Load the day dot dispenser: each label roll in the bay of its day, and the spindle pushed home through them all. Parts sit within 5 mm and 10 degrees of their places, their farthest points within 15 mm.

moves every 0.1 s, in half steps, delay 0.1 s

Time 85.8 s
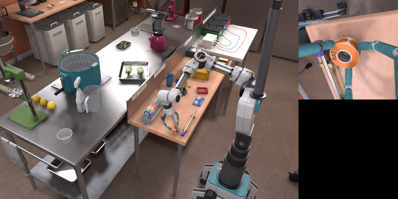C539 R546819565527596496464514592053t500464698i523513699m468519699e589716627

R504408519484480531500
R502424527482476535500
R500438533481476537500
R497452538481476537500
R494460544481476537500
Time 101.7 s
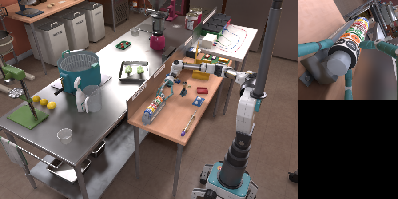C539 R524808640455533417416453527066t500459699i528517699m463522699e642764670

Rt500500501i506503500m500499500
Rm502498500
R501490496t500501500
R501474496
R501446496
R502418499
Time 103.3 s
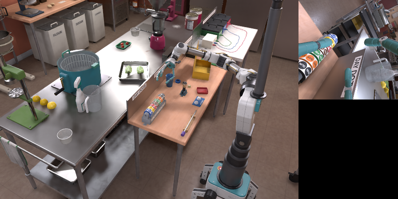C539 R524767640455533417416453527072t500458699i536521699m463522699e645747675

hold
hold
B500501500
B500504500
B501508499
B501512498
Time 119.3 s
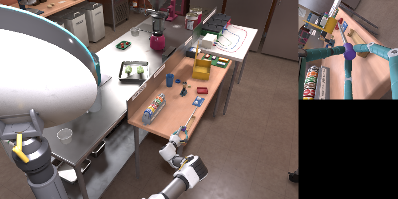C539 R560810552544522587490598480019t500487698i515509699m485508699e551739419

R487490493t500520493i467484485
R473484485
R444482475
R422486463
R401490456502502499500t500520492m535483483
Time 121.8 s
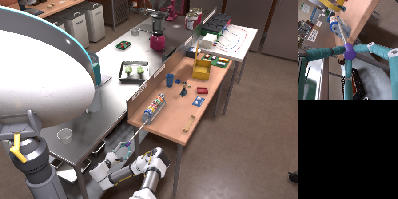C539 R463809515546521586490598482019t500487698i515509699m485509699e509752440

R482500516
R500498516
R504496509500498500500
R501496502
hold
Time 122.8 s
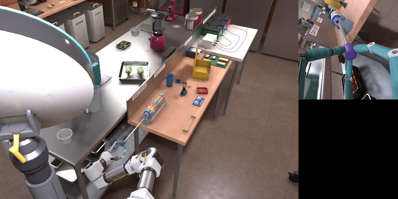C539 R457810517546521586490598481019t500488698i515509699m486509699e504753441

R507498514505500497500
R508498516
R510498517
R511496515
R509496512502500500500t500517493i465486484
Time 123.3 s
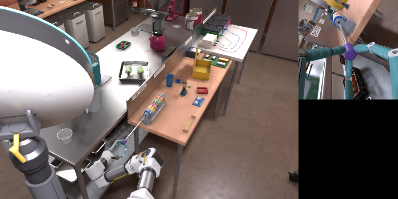C539 R459810521546519587491598484019t500488698i515510699m486509699e504753441

R506496508
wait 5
R502496499
hold
hold
R508496510t500520493i459483480m542481479
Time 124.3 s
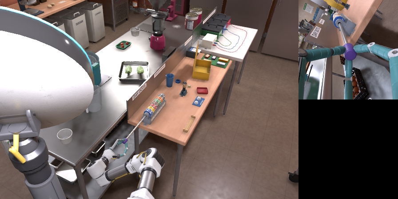C539 R460810522546518587491598484019t500488698i515510699m486509699e504753441

R513496524t500521492i458482478m543481477
R525494543i459482479m542482479
R536494558e508492500
R541494569e508490500
R544494574
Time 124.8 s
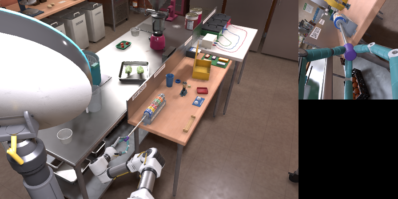C539 R463810529546518587491598484018t500488697i514510698m486509699e505753441

R544494574
R546492575
R546492575
R546492575
R546492575
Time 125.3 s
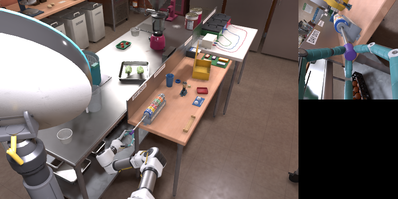C539 R471810543546518587491598484018t500488697i514510698m486510699e507752441

R544492576
R544494576
R544494574e478504505
R544494574t500519493i459482480
R544492574
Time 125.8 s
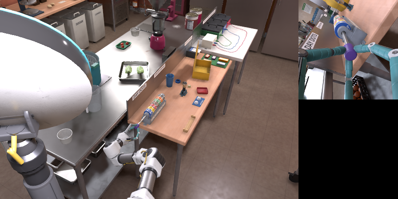C539 R479810558547519587491598484018t500489697i515510698m486510699e506752441

R541492569
R539492563
R533492553
R528492546
R524492538
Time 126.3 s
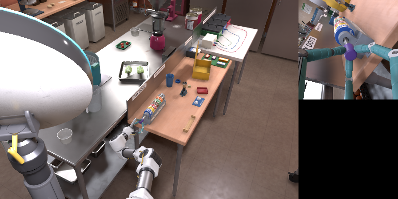C539 R486810570547519587491598484018t500489697i515510698m486510699e502754442

R521492534
R519492531
R519492531
R519492531
R520492529
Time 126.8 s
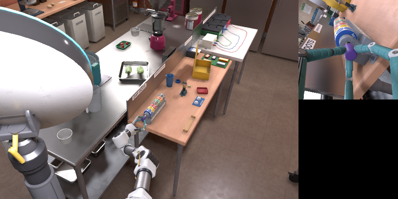C539 R489810577547519587491598484018t500489697i515510698m486510699e498756442

R517492525t500518494i458483479m542481478
R512492517
R508490510
hold
R507492506
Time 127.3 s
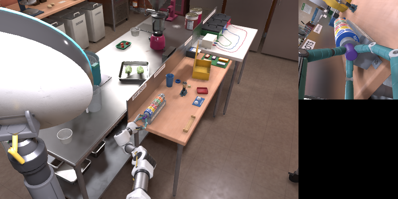C539 R491810581546519587491598484019t500490698i515511698m487511699e494759442

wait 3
R506492501
R504494501t500512496i467486486m532485485
Rt500504499i488495497m512495497
R504494501502502500500t500499500i500500501m500500501
Rt500499500i501501500m499500500
R504494499500500500500t500498500i501501500m499500500
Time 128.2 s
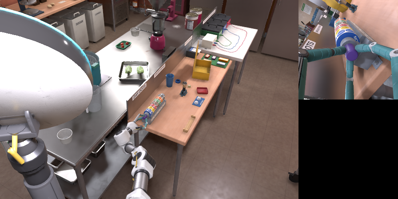C539 R491809581547518586491598484022t500489698i517512700m485513700e494759442

Rt500498500i501501499m499501499
R500494492t500492500i504502499m496502499
R494494482t500486501i509504500m490504499
R487494470t500487501i507502501m491502500
R476488453i503500501m495500501
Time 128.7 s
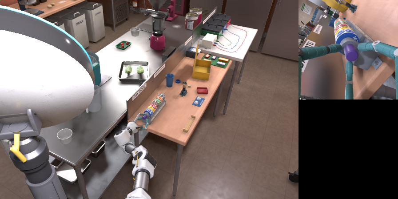C539 R491810581547519587491598484036t500479698i522515699m479515699e495759442

R468484437t500497501m500499501e533474502
R464478428i499499500e534470502
R462472425
R467468433
R472466444
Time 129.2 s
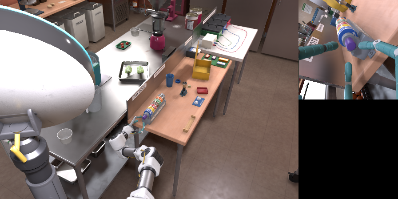C539 R485807569546519587491598484045t500471700i525515699m475515700e503752442

R484476463
hold
R498492491
hold
hold
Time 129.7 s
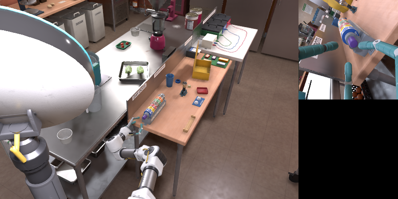C539 R481803562546519587491598484045t500471700i525515699m475515700e507749441

hold
hold
hold
hold
hold
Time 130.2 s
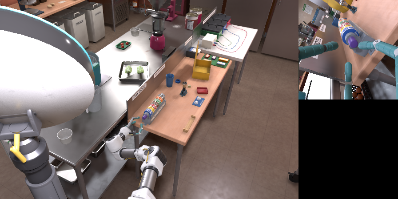C539 R482803562547519587491598484045t500471700i525515699m475515700e507749441

hold
hold
hold
hold
hold
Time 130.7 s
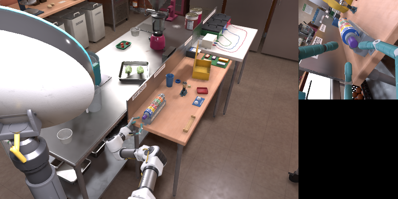C539 R482803562547519587491598484045t500471700i525515699m475515700e507749441

done
